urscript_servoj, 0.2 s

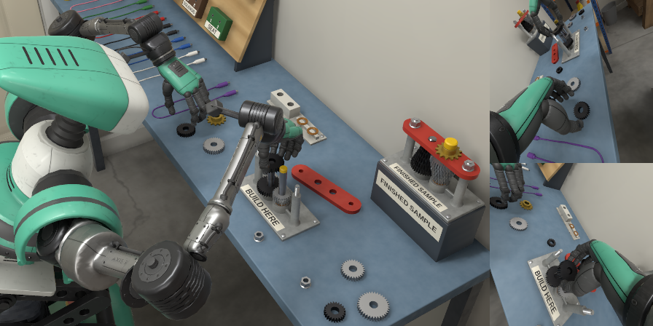R joints -22 123 78 107 115 -66 3, 566 -129 112, 0 2 -100, 67 75 2, 42, tips 15 17 124, 21 75 125, 4 74 125, -12 68 122, -27 70 110. L joints 115 78 -55 137 107 -73 10, 442 146 52, 2 -3 -100, -59 80 -4, 56, tips 15 -11 124, 21 -82 126, 4 -82 125, -12 -83 122, -27 -85 109. Torso joints 28. Base. Camera 206 -1052 1001, 23 70 -67, 95 -31 1
servoj([-0.3906, 2.1543, 1.3561, 1.8610, 2.0148, -1.1528, 0.0536]) # right
rq_move(143) # right
set_thumb([0.015, 0.017, 0.124]) # right
set_index([0.021, 0.075, 0.125]) # right
set_middle([0.004, 0.074, 0.125]) # right
set_ring([-0.012, 0.068, 0.122]) # right
set_little([-0.027, 0.070, 0.110]) # right
servoj([2.0007, 1.3539, -0.9657, 2.3832, 1.8704, -1.2747, 0.1672]) # left
rq_move(105) # left
set_thumb([0.015, -0.011, 0.124]) # left
set_index([0.021, -0.082, 0.126]) # left
set_middle([0.004, -0.082, 0.125]) # left
set_ring([-0.012, -0.083, 0.122]) # left
set_little([-0.027, -0.085, 0.109]) # left
set_torso([0.028])
set_base([0.000, 0.000, 0.0000])

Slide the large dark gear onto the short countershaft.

servoj([-0.4037, 2.1256, 1.3204, 1.9236, 1.9657, -1.1069, 0.0784]) # right
rq_move(183) # right
set_thumb([0.016, 0.032, 0.121]) # right
set_index([0.021, 0.065, 0.124]) # right
set_middle([0.004, 0.069, 0.124]) # right
rq_move(104) # left
set_little([-0.027, -0.084, 0.109]) # left
set_base([0.000, 0.000, 0.0004])
